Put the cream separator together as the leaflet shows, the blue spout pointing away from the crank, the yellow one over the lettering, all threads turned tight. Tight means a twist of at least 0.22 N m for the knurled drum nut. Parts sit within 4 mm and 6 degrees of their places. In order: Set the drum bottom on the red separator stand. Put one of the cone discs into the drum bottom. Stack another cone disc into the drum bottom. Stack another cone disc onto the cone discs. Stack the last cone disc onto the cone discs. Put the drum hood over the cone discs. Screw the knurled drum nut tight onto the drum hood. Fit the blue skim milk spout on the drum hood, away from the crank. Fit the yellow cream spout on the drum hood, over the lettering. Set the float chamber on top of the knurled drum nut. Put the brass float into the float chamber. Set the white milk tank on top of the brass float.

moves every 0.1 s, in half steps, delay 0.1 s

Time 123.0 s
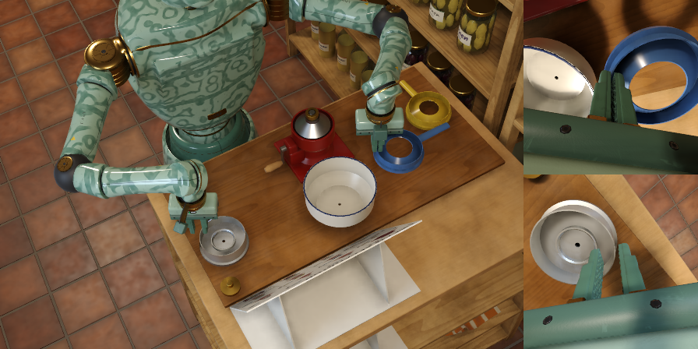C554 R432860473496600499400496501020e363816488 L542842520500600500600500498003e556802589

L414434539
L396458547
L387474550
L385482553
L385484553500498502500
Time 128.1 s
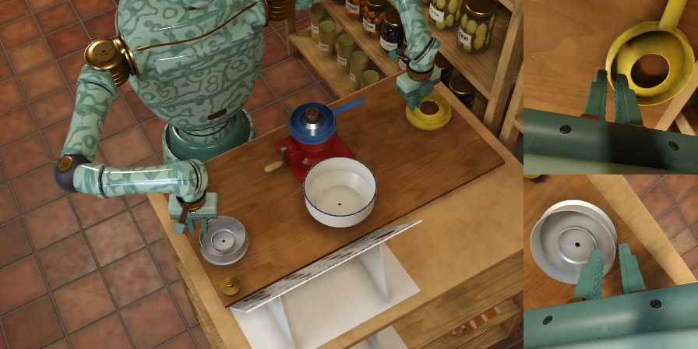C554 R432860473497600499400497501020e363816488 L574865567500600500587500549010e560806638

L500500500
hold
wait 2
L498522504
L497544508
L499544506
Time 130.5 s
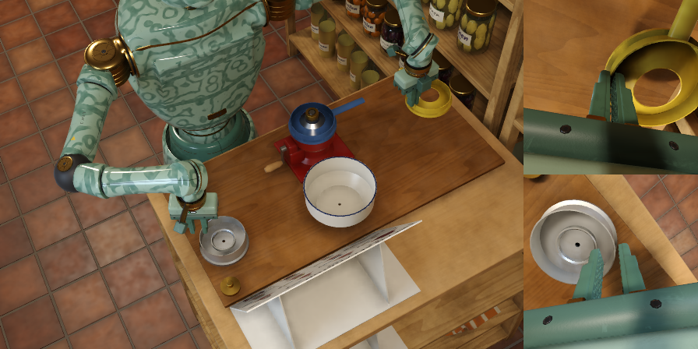C554 R432860473496600499400496501020e363816488 L571855567500600500587500549004e560804638

L429396473502502500500
L412416467
L397434461
L387450458
L383464458
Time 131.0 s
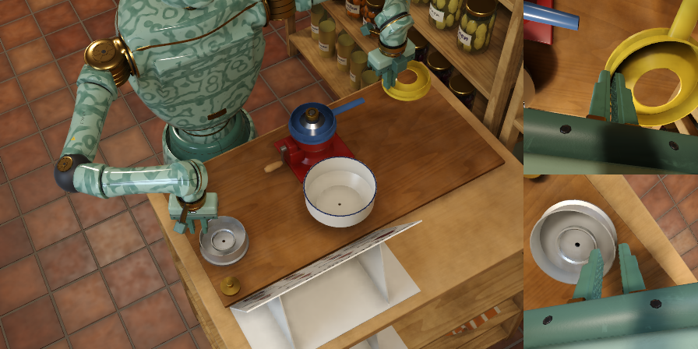C554 R432860473496600499400496501020e363816488 L551833560501600500588499548004e561798628

L379476457500502502500
L376484455
L376490455e482458405
L377492457e471456401
L377496457e463464395
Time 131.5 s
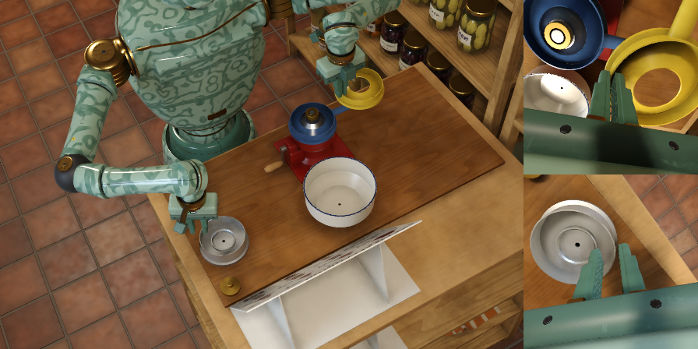C554 R432860473496600499400496501020e363816488 L519827548501600501588499547004e559788604

L381502458e457476396
L408512468
L437520479
L469514491
L488504499
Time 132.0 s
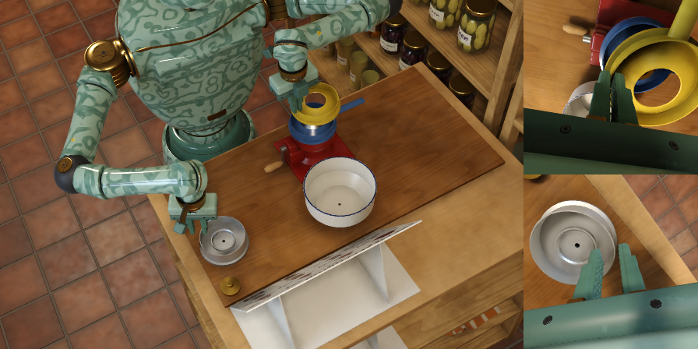C554 R432860473496600499400496501020e363816488 L493829538501600501588499547004e549783581

L498500500
hold
hold
hold
L500516502500502500500
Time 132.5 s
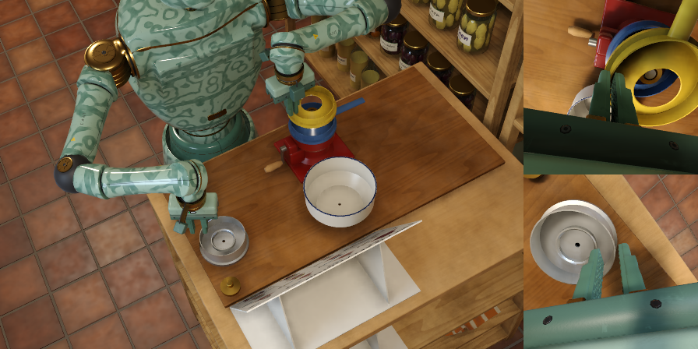C554 R432860473497600499400497501020e363816488 L492830538500600500588500547004e549783580

L500534504
L500542504
L500538502
L500528502
L500520500
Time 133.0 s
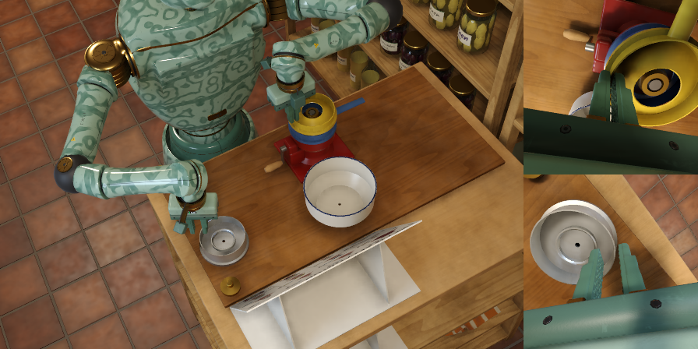C554 R432860473497600499400497501020e363816488 L492838538500600501589500546004e550789579

L498510500
L498502502
hold
hold
R497518506500500498500 L500500500500500500510
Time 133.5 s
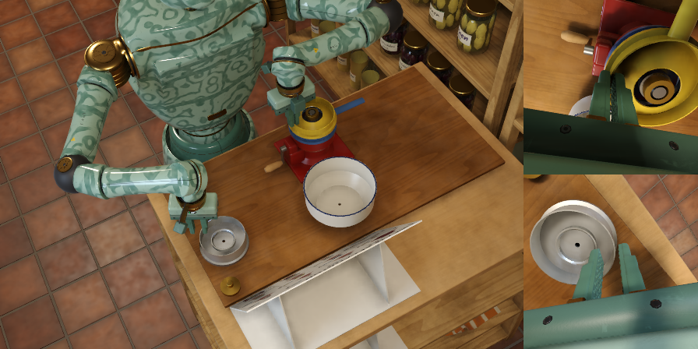C554 R432860473497600499400497501020e363816488 L492841538500600500589500546004e550791579

R495536511501502494500 L500500500500500500506
R495548509
R498548504502500498500
R500540502
R500526500
